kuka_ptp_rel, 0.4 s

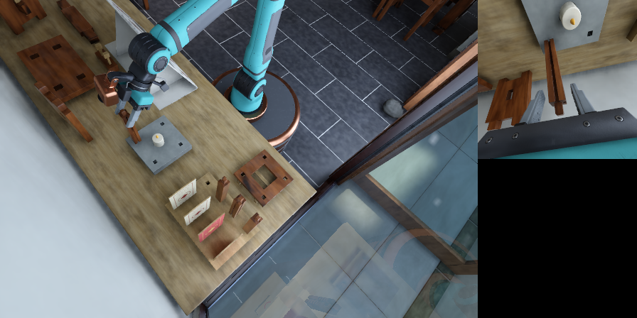R joints -27 -6 108 -3 42 6, 656 291 186, 54 23 -81, -39 92 0, 51. Camera 561 812 919, -25 -35 -90, -93 34 12

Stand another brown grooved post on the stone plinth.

PTP_REL {A1 -0.08, A2 -0.79, A3 -1.94, A4 0.08, A5 2.72, A6 -0.10}
